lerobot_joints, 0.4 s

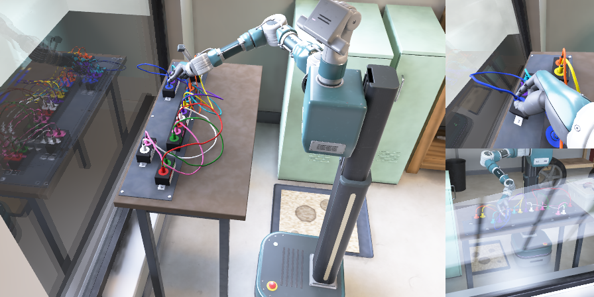R joints 85 63 -106 88 30 -53 158, 676 -420 87, 73 19 -66, 12 -98 -14, 0, tips 12 36 124, 16 58 126, 7 45 63, -10 43 55, -22 42 50. Torso joints 698. Base. Camera 196 1061 1120, 12 -72 -69, -99 -16 0
{"j1.pos": 84.8, "j2.pos": 63.0, "j3.pos": -106.3, "j4.pos": 87.5, "j5.pos": 30.3, "j6.pos": -53.4, "j7.pos": 158.5, "grip.pos": 0, "thumb_x.pos": 11.8, "thumb_y.pos": 36.1, "thumb_z.pos": 124.0, "index_x.pos": 15.8, "index_y.pos": 57.7, "index_z.pos": 125.6, "middle_x.pos": 6.5, "middle_y.pos": 44.8, "middle_z.pos": 62.8, "ring_x.pos": -10.1, "ring_y.pos": 43.1, "ring_z.pos": 55.4, "little_x.pos": -22.0, "little_y.pos": 41.8, "little_z.pos": 50.3, "t1.pos": 697.5, "forward.pos": 0.0, "left.pos": 0.0, "turn_left.pos": 0.0}

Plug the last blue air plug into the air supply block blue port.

{"j1.pos": 84.2, "j2.pos": 62.7, "j3.pos": -106.3, "j4.pos": 86.8, "j5.pos": 30.1, "j6.pos": -52.7, "j7.pos": 158.8, "grip.pos": 0, "thumb_x.pos": 17.8, "thumb_y.pos": 61.2, "thumb_z.pos": 114.0, "index_x.pos": 20.9, "index_y.pos": 32.5, "index_z.pos": 114.2, "middle_x.pos": 6.5, "middle_y.pos": 44.8, "middle_z.pos": 62.8, "ring_x.pos": -10.3, "ring_y.pos": 43.3, "ring_z.pos": 55.3, "little_x.pos": -21.7, "little_y.pos": 41.7, "little_z.pos": 50.2, "t1.pos": 697.4, "forward.pos": 0.0, "left.pos": 0.0, "turn_left.pos": 0.0}
